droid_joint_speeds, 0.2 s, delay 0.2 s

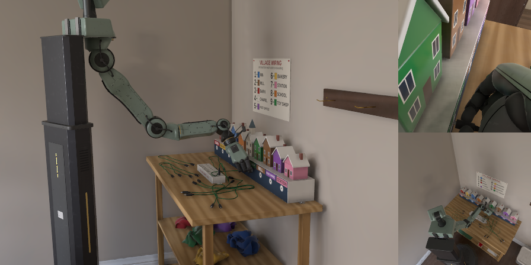R joints 32 31 63 -30 -75 105, 613 -447 40, 42 -10 -90, -56 -81 -17, 0, tips 20 42 128, 25 65 131, 8 55 75, -13 51 67. Torso joints 691. Base. Camera -1096 -1793 613, 70 69 -17, 70 -71 -2

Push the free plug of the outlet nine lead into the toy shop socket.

[0.00, 0.07, -0.12, -0.01, 0.04, 0.02, 1.00, 0.000, 0.000, 0.000, 0.000, 0.000, 0.000, 0.000, 0.000, 0.000, 0.000, 0.000, 0.000, 0.000, 0.000, 0.000, 0.00]
